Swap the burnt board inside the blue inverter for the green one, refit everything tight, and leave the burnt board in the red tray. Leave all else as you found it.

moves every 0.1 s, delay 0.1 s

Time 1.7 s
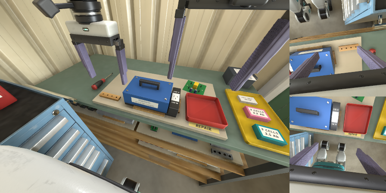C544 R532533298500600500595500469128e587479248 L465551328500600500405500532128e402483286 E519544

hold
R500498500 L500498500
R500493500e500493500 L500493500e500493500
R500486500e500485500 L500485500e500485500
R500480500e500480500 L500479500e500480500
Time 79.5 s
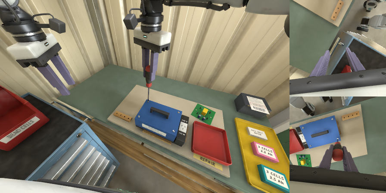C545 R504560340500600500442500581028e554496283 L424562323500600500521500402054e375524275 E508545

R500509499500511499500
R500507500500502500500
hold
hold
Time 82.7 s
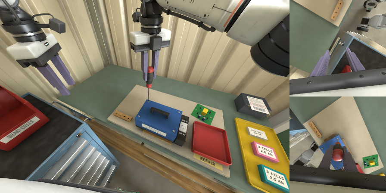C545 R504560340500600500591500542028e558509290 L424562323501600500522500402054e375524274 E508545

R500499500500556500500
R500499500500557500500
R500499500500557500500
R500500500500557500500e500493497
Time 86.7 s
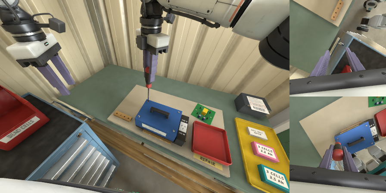C545 R504561340500600500570501428028e559507289 L424562323501600501522500402054e375524275 E508545

R501504501499441499500
R501504501499441499500e499504501
R501504501500441500500e501503502
R501504500500445500500e501504502
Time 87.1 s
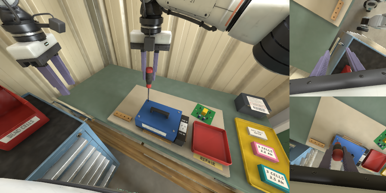C545 R504561340500600500600500509028e559509290 L424562323501600501521500402054e375524275 E508545

R500504500500465499500
hold
R501504501
hold
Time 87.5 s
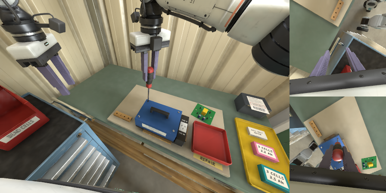C545 R504561340500600500588500548028e558509290 L424562323501600501522500402054e375524275 E508545

R501503501
R501499500500503500500
R501494500500510500500
R501493500500529499500
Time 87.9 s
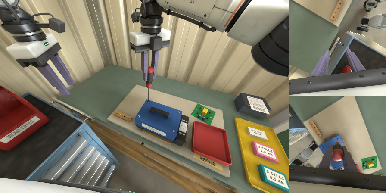C545 R504561340500600500589500547028e558509290 L424562323501600501522500402054e375524275 E508545

R500497500500548499500
R499500500500556500500
R500500500500557501500
R500499500500557501500
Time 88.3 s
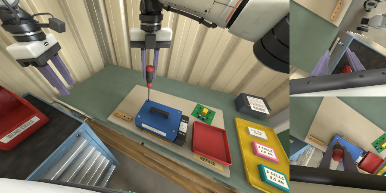C545 R504559340501600500599499485028e557507289 L424562323501600501521500402054e375524275 E508545

R500499500500557500500
R500500500500557500500
R500500500500557500500e501492497
R500500499500557500500
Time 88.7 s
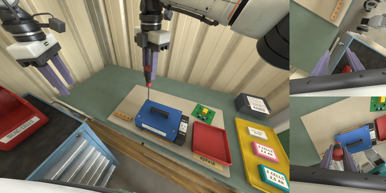C545 R504559340500600500552500415028e557506288 L424562323501600501521500402054e375524275 E508545

R500500499500557500500
R500500500500557500500
R500499501500557500500
R499499500500558500500
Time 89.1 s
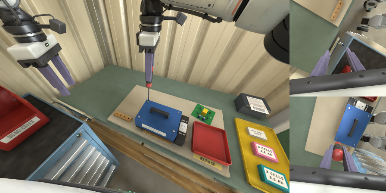C545 R504560340500600500468500405028e557503287 L424562323501600500521500402054e375524275 E508545

R499500500501558500500
R500500500501557500500
R500500500500557500500e496492495
R500500500499557500500
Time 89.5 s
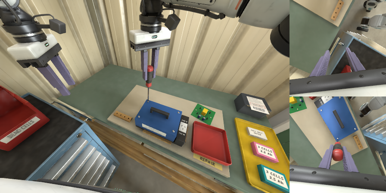C545 R504560340500600500403500475028e556500286 L424562323500600500522500402054e375524275 E508545

R499499500500557500500
R500499500500557500500
R501499500500557499500
R500500500500557500500
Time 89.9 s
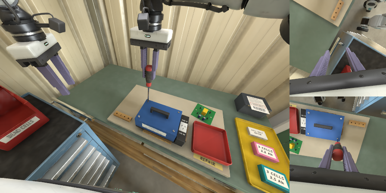C545 R504559340500600500413500549028e555497284 L424562323501600501522500402054e375524275 E508545

R499501500500553500500
R500505500500533500500
R500509500500507500500
R500507500500477500500
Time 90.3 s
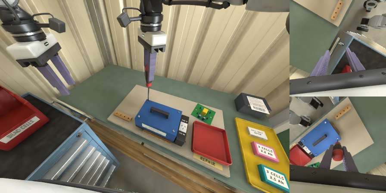C545 R504560340500600500467500594028e554496283 L424562323501600501521500402054e375524275 E508545

R500505500500454500500e503504503
R500504500500443500500
R500504500500441500500
R501504500499441500500
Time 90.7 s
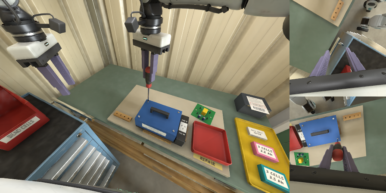C545 R504561340500600501415500553028e555498285 L424562323501600501521500402054e375524275 E508545

R501504501499441500500
R501504500499441500500
R501504500500441500500
R501504500500440500500
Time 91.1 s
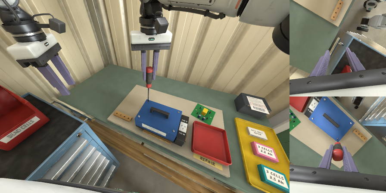C545 R504561340500600500402500478028e556501286 L424562323501600501521500402054e375524275 E508545

R501504500499441500500
R501504501499441500500
R501504500499441500500e501505502
R501504500499441500500
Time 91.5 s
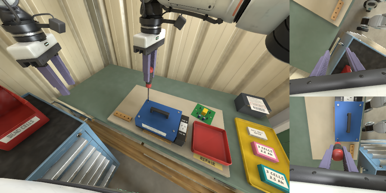C545 R504561340500600500456500410028e558504288 L424562323501600501522500402054e375524275 E508545

R500504500500441500500
R500504500500441500500
R501504501499440500500
R501504501499440499500
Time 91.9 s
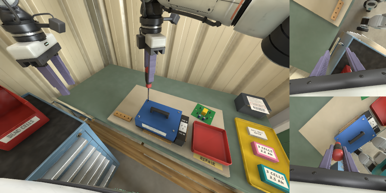C545 R504561340500600501542501409028e558506289 L424562323501600501522500402054e375524275 E508545

R500504500500441499500
R500504500500441500500
R501504501499441500500
R501504501499441500500
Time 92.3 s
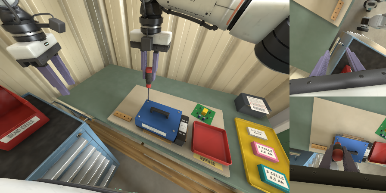C545 R504561340500600500599500487028e558509290 L424562324501600501521500402054e375524275 E508545

R500503500500446499500
R500498500500469499500
R501494500500498500500
R501494500500527500500e499492497
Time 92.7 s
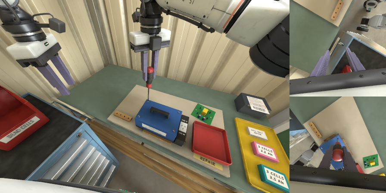C545 R504560340500600500589500545028e558510290 L424562323500600501521500402054e375524275 E508545

R501497500500547500500
R500499500500556500500
R500500500500557500500
R500500500500557500500
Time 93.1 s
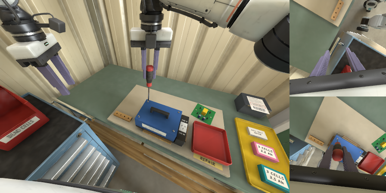C545 R504559340500600500599500486028e557507289 L424562323501600501521500402054e375524275 E508545

R500500499500557500500
R500499499500557500500
R500499500500557500500
R500500500500557500500
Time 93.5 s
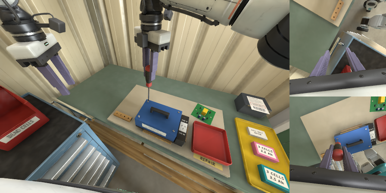C545 R504559339500600500552500415028e557506288 L424562323500600501521500402054e375524275 E508545

R499500500500557500500e500492496
R499500500501558500500
R499499500501558500500
R500500500500557500500
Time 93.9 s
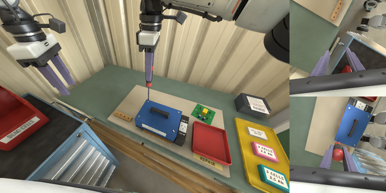C545 R504559340500600500468500405028e557503287 L424562323501600501521500402054e375524275 E508545

R500500500500557500500
R500500500500557500500
R500499500500557500500
R500499500500557500500
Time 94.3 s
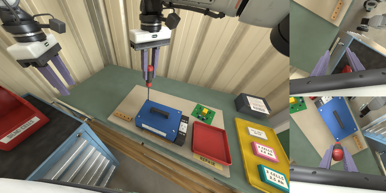C545 R504559340500600500403500475028e556500286 L424562323500600500521500402054e375524275 E508545

R499500500500557500500
R499500500500557500500e495491495
R500500500500557499500
R501499500500558499500
